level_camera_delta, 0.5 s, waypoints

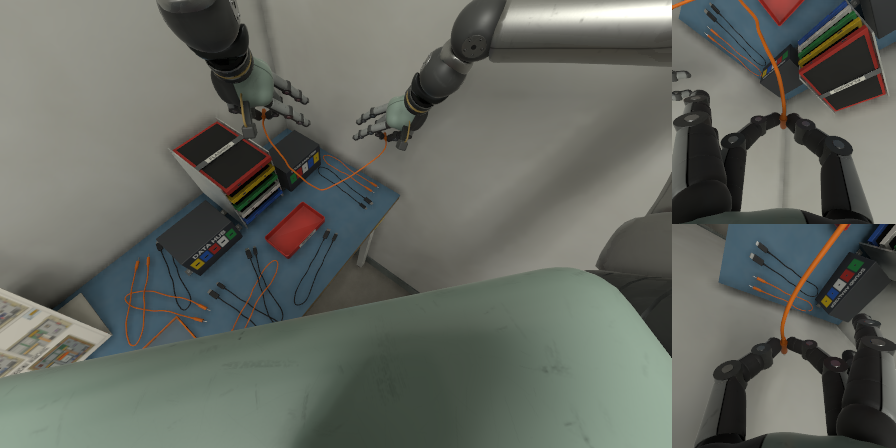R 135 454 516, -22 91 36, -96 -26 7, 3, tips 0 -11 144, 23 81 144, 0 9 146, -23 78 145. L -149 320 429, -3 89 46, -100 1 -8, 3, tips 0 11 145, 23 -86 142, 0 -10 147, -23 -86 142. Base. Camera 755, 0 88 48, 100 0 0

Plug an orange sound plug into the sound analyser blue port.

R439541537520427476497t500512494i500500500m500479490r500500500 L492564459503482502497t500485493i500500500m500523488r500500500 B500500500
